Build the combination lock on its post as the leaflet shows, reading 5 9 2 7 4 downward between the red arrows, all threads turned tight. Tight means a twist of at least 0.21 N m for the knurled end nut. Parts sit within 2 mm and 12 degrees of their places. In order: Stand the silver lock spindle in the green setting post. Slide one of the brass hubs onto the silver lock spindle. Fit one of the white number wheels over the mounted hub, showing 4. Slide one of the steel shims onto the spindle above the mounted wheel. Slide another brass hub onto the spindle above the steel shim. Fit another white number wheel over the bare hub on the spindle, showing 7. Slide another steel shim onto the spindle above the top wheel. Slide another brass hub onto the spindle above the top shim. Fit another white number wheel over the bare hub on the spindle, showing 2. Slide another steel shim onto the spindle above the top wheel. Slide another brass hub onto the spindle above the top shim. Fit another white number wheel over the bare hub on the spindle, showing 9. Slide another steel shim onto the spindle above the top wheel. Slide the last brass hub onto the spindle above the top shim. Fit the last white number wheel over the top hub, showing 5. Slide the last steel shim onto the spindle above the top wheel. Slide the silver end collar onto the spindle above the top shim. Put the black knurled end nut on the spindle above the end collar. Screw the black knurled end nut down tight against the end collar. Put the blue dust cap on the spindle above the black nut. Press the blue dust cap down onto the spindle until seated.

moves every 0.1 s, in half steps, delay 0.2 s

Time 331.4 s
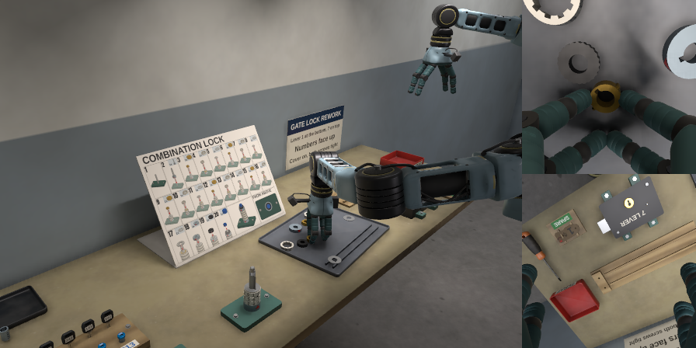C524 R639575591501600500404501471112t519434631i519566631m481566631r481434631e712535574 L544665514500600500495500600020t518515631i519479631m481491627r481505627e561595441

L502498502t500496499i500510497m500496501r500504501
L502480500r500504501
L498456494502496498500t500496499i500509498m500497501r500503501
L482430471500478500500i500510498m500499501r500501501
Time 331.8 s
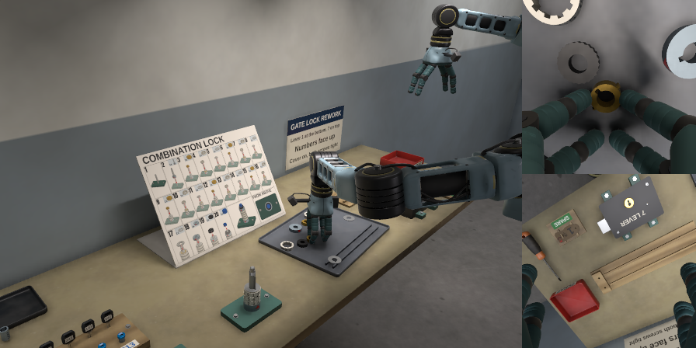C524 R639575591501600500404501471112t519434631i519566631m481566631r481434631e712535574 L544664515500600500495500600020t518516631i519479631m481487629r481509628e561595441

L464418442500460500500t500494498i500512497m500501500r500499500
L442424412500438500500t500494498i500511497
L429432390500424500500t500495498i500509497m500499500r500499500e511468421
L420440379500414500500t500496499i500508498m500498501r500502501e515470421
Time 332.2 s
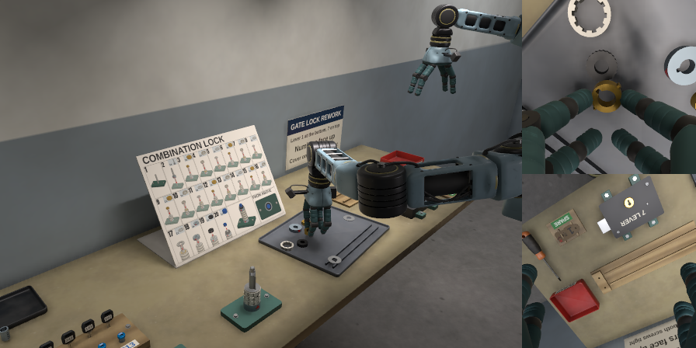C524 R639575591501600500404501471112t519434631i519566631m481566631r481434631e712535574 L539653508500600501478499597020t518516631i519480632m481487629r481510629e561591434

L416444375500412500500t500497499i500507498m500497501r500503501e517470427
L415446371500410500500m500497501e520478435
L415444371500410500500i500506498
L415444371498410500500t500496499i500507498m500499500
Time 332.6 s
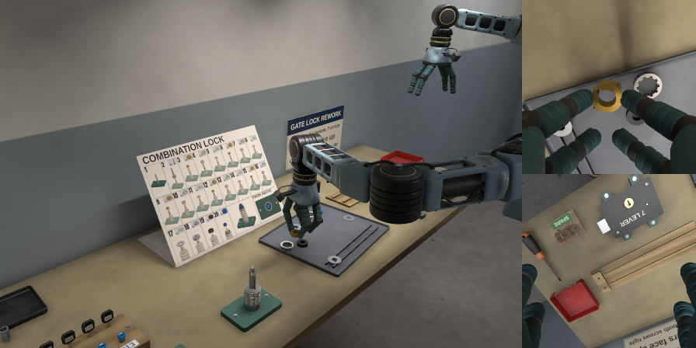C524 R639575591501600500404501471112t519434631i519566631m481566631r481434631e712535574 L524643486500600501431499572021t518517631i519480632m481484630r481512630e564586421

L415446371498410500500t500495499i500509498m500501500r500499500
L417456371498414500500t500494498i500510497m500503499r500498499
L418466373498420500500
L426480385498434500500i500508498m500501500
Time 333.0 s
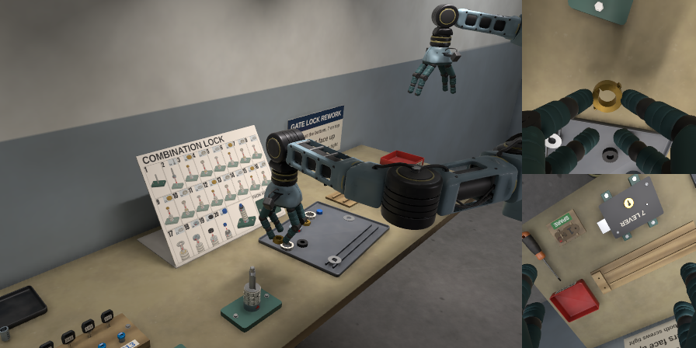C524 R639575591501600500404501471112t519434631i519566631m481566631r481434631e712535574 L510635465500600501405500531020t518517631i519480632m481485630r481511629e567584414

L436492402498448500500t500496499i500507498m500499501r500501501
L453498425498462502500
L467502448498474502500i500507498m500498500r500502501
L482500471t500497499i500506498m500498500
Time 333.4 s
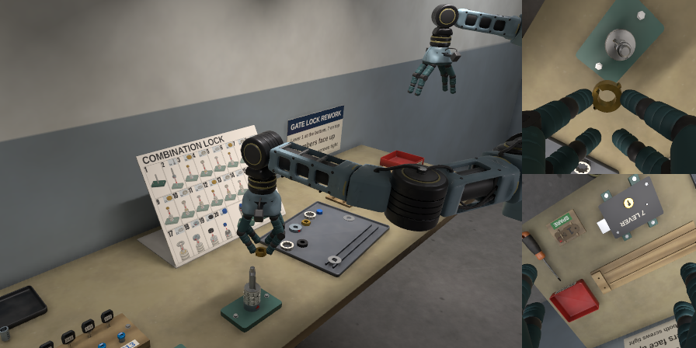C524 R639575591501600500404501471112t519434631i519566631m481566631r481434631e712535574 L500634451501600501400501504021t518517631i519480632m481485630r481511630e567584413

Li500505498m500497500r500502500
hold
Li500506498m500499500
Lt500494498i500510497m500504499r500496499
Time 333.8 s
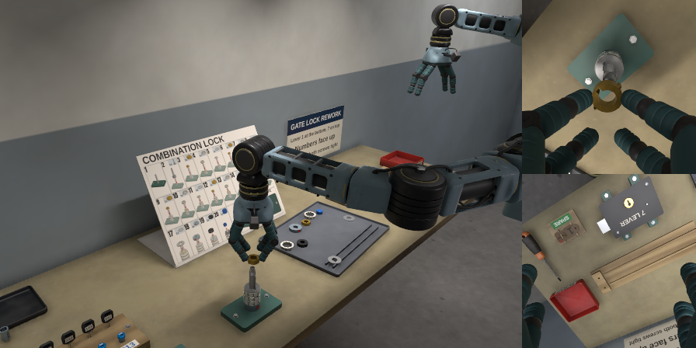C524 R639575591501600500404501471112t519434631i519566631m481566631r481434631e712535574 L498634447500600500400500498021t518517631i519480631m481482630r481513630e567584413

Lt500492497i500513496m500508498r500493498
Lt500491497i500514495m500508497r500493497
Lt500492497i500513496m500505498r500496498
Lt500494498i500511497m500500499r500500499
L504498502i500509497m500497501r500503501
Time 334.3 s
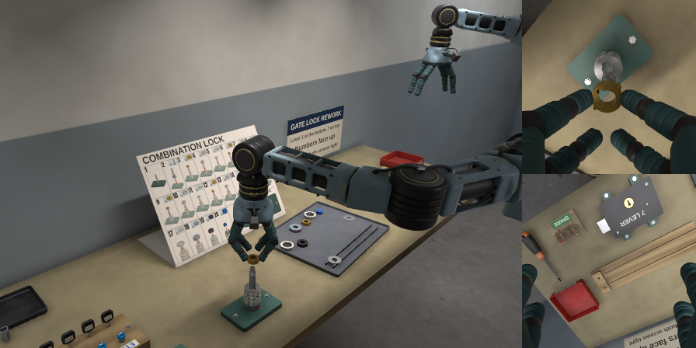C524 R639575591501600500404501471112t519434631i519566631m481566631r481434631e712535574 L498634447500600500400500498020t518516631i519480631m481490628r481507628e567584413

Lt500495499m500496502
Lm500498501
Lt500494498i500511497r500500501
Li500510497
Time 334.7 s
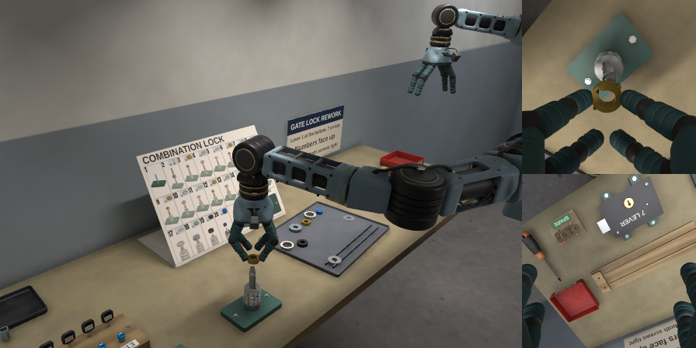C524 R639575591501600500404501471112t519434631i519566631m481566631r481434631e712535574 L498634447500600500400500498020t518517631i519480631m481487629r481509628e567584413

Lt500494498i500509497m500499500r500501500
Lt500495499i500508498
L502500496t500496499i500507498m500498501r500502501
L501506490
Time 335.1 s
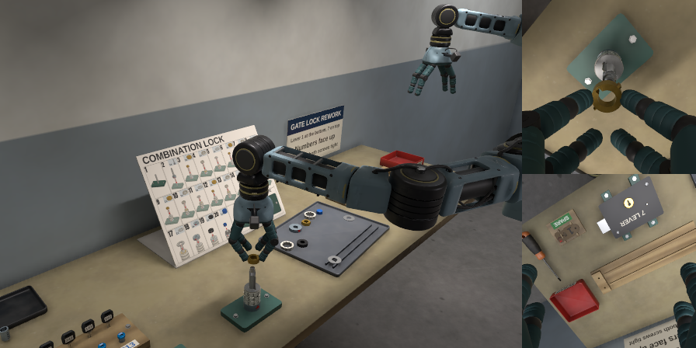C524 R639575591501600500404501471112t519434631i519566631m481566631r481434631e712535574 L498634447500600500400500498020t518516631i519480631m481486629r481510629e567584413

L499512488
L501514490m500499500r500501500
L502518496i500506498m500498500r500502500
L502520498t500497499i500505499
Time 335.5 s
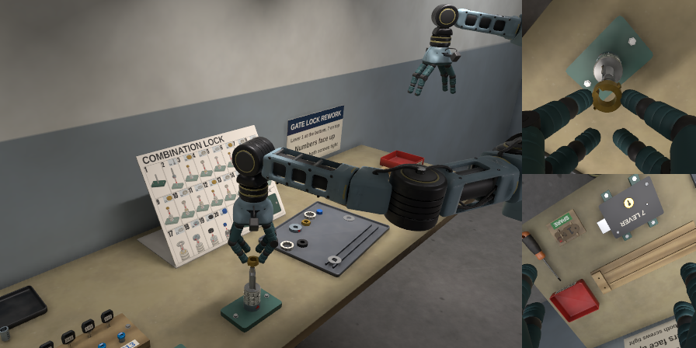C524 R639575591501600500404501471112t519434631i519566631m481566631r481434631e712535574 L497636446500600500400500498021t518517632i519480631m481485630r481511630e567584413

L502526500500500502500i500506499
L504532500t500495499i500509498m500502500r500498500
L504540500t500494498i500511497m500504499r500496499
L504546500t500493498
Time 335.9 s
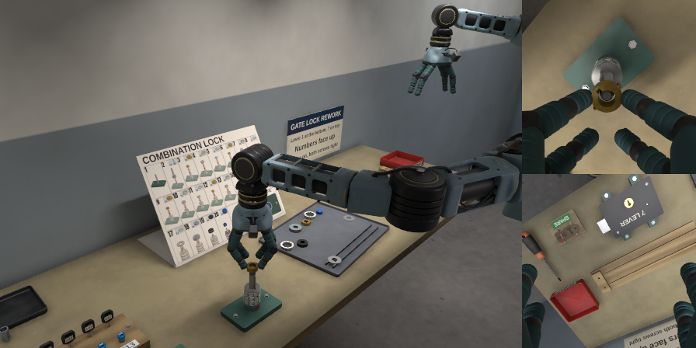C524 R639575591501600500404501471112t519434631i519566631m481566631r481434631e712535574 L497639446500600500400500498021t518517632i519480632m481483630r481513630e567585413

L502548500t500494498i500509497m500501499r500499499
L504542500t500496499i500507498m500498501r500502501
L504530500i500506498m500497501r500503501
Lt500497499i500505498m500496501r500503501
